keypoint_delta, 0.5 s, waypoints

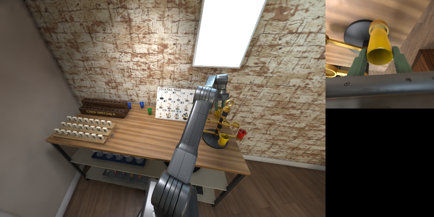R 448 503 699, 6 95 -30, 98 0 21, 46. Base. Head 9 36. Camera 1487, 0 58 81, 100 0 0

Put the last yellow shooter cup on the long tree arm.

R501510499505500501495499499 B500500500
